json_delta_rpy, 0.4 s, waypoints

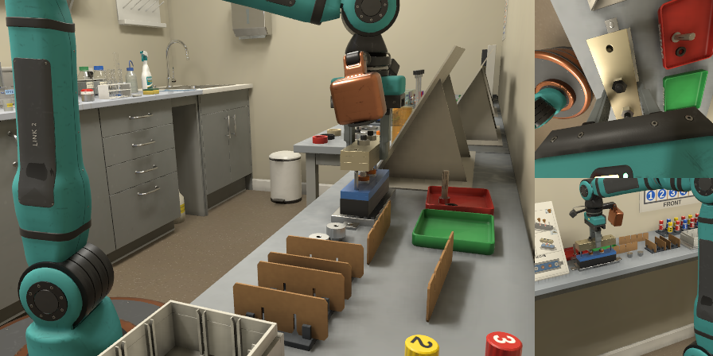R 503 370 99, 0 0 -100, 92 39 0, 44. Camera 952 -253 244, -73 65 -24, 67 74 -4

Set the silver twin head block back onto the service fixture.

{"arm": {"position": {"x": 0.8, "y": -0.4, "z": -3.2}, "grip": 0.31}}
